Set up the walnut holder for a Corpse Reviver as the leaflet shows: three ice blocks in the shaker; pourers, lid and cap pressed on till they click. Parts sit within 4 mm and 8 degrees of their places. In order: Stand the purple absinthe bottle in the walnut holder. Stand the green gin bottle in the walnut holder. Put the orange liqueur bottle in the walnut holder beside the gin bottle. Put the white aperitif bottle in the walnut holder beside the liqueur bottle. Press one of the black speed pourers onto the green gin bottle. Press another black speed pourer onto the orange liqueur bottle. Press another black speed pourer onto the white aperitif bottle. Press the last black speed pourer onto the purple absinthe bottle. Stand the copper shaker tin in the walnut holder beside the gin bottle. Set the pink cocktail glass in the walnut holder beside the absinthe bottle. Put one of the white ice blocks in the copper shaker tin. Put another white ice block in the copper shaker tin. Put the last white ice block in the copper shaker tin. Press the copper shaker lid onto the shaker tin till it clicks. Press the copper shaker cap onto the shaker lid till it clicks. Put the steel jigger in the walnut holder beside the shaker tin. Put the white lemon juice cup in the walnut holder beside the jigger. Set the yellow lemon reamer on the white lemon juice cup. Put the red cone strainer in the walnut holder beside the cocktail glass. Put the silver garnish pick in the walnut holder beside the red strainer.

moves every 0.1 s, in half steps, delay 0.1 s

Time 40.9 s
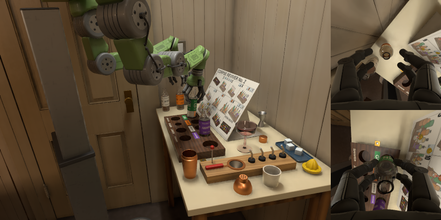C521 R532600531484598512594512531032t519477645i518524646m482526646r482474646e502536457 L516588588511598513575500433060t518538647i518462647m482462647r482538647e454536525

R504498498501500496500
R500496497503500493500
R489498494503500490500
R486500492504500488500
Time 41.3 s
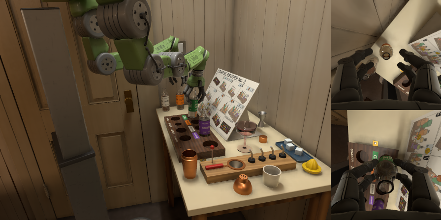C521 R532601532486598513595509531032t519477645i518524646m482526646r482474646e501536457 L517588588511598513575500433060t518538647i518462647m482462647r482538647e454536525

R486502492504500488500
R488504493502500491500
R493508497501500496500
R497514497
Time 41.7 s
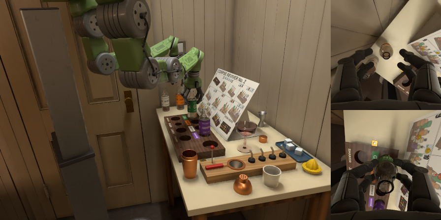C521 R530602531494599515595501531032t519477645i518524646m482526646r482474646e497540453 L516587587512598513575500433060t518538647i518462647m482462647r482538647e454536525

R500518497
R500518497
R498512496
R498504496
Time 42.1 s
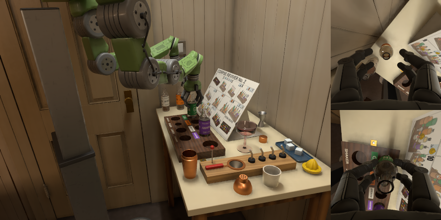C521 R530607531494599515595501531032t519477645i518524646m482526646r482474646e496542453 L517588588511598513575500433060t518538647i518462647m482462647r482538647e454536525

R498500496
hold
hold
hold
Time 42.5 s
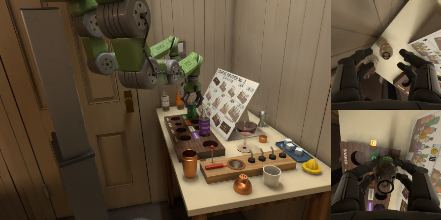C521 R530607531494599516595501531032t519477645i518524646m482526646r482474646e496542453 L517588588512598513575500433060t518538647i518462647m482462647r482538647e454536525

hold
R501498493
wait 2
R498498496
hold
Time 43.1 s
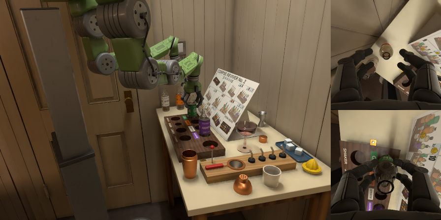C521 R530607531494599516595501531032t519477645i518524646m482526646r482474646e496543453 L516588588512598513575500433060t518538647i518462647m482462647r482538647e454536525

R498500496t500509497i500485495m500483494r500518494 L500500497
Rt500503499i500495499m500494499r500506499 L500510497
R498500496500502500500t500499500i500501500m500501500r500499500 L499524494
Rt500499500i500501500m500501500r500499500 L499540494
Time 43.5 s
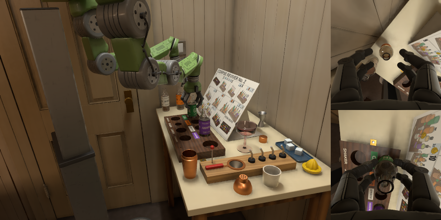C521 R530607531494599516595500531033t519476645i518525646m482526646r482474646e496543453 L517589588512598513575500433060t518538647i518462647m482462647r482538647e455536525

R498500496500502500500t500498500i500502500m500502500r500498500 L501550496
Rt500498500i500502500m500502500r500498500 L501554496
R500496497t500494500i500506500m500506500r500494500 L500554497
R501480496t499489500i500512500m500510500r500491500 L498548496
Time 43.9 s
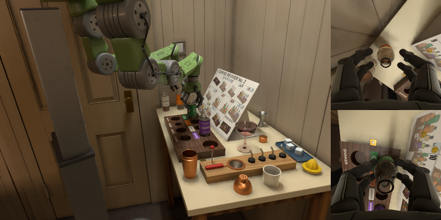C521 R530607530495599515595501530040t519472645i518528646m482530646r482471646e496543452 L517602587511599513575500433060t518538647i518462647m482462647r482538647e454542525

R501462496502498501500t499491501i500510500m500508500 L497538497t500497500i500503500m500503500r500497500
R498448496 L498526496t500491500i500509500m500509500r500491500
R499442492t500502501i500496501m500497501r500503501 L500516497t500488500i500512500m500512500r500488500
R509438473500502500500t500509501i500489501m500490501r500510501 L500506497t500495500i500505500m500505500r500495500
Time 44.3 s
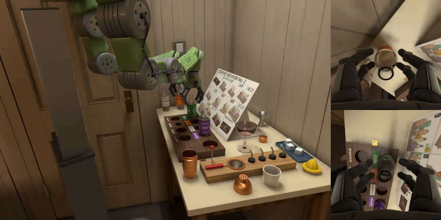C521 R530598530494599516595501531057t518464646i518537646m482537646r482464646e496539452 L517609587511598513575500433046t518531647i518469647m482469647r482531647e454544525

R522440451503508500500t500512500i500488500m500488500r500512500 Lt500494499i500509498m500509498r500491498
R535444425506516502500t500512500i500488500m500488500r500512500 Lt500497500i500503500m500503500r500497500
R544448404510522503500t500508500i500492500m500491500e497506431 Lt500496499i500505499m500505499r500495499
R554456395513526503500t500505498i500492498m500493498r500508498e497512428 Lt500492498i500512497m500513497r500487497
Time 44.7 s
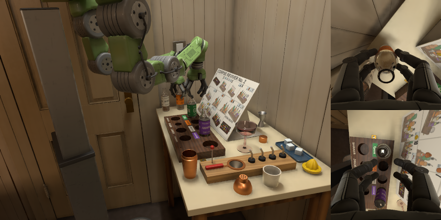C521 R536587519495598520597500523032t518476647i518525647m482525647r482476647e496538445 L517609587512598513575500433038t518527647i518473647m482473647r482527647e454544525

R560462394512528502500t500502500i500498500m500498500r500502500e497508433 Lt500487495i500521493m500521493r500479493
R564470395512528502500t500501500i500499500m500498500r500502500e499506440 Lt500486495i500522492m500522492r500478492
R566476396512528502500t500507499i500491498m500490498r500509498e500510446 Li500520493m500521493r500479493
R566478396510530500500t500501500i500499500m500499500r500501500e502516453 Lt500487496e502500501
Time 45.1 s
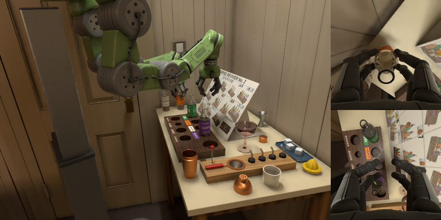C521 R551579495500595532600500500023t518481646i518520646m482519646r482481646e494541426 L517609587511598513575500433034t519525646i518475646m482475646r482525646e454544525

R565476393511530499500t500503499i500495499m500496499r500505499e503514458 Le502496501
R563472394510528498500t500508497i500489496m500489496r500512496
R557468394510526498500t500502500i500497500m500497500r500503500
R552468401507524498500t500506498i500491497m500491497r500509497
